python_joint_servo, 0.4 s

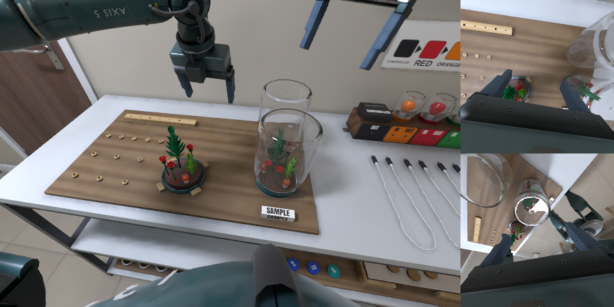R joints 131 13 -128 54 -25 100 -103, 505 -103 1181, -23 24 -94, -71 -71 -1, 110. L joints 112 34 -99 93 -87 81 52, 544 139 1058, 32 -3 -95, -10 -99 -1, 98. Torso joints 364. Base. Head 10 45. Camera 110 14 1295, 70 12 -70, 17 -99 0
right.servo_j([2.295, 0.236, -2.230, 0.949, -0.433, 1.749, -1.796])
right.gripper.move(0.110)
left.servo_j([1.951, 0.596, -1.732, 1.619, -1.521, 1.414, 0.915])
left.gripper.move(0.098)
torso.move(0.364)
base.move(0.000, 0.000, 0.000)
head.move(0.168, 0.778)

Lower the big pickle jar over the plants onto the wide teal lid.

right.servo_j([2.073, 0.316, -2.172, 0.802, -0.389, 1.559, -1.463])
left.servo_j([1.822, 0.552, -1.627, 1.505, -1.540, 1.129, 0.326])
left.gripper.move(0.110)
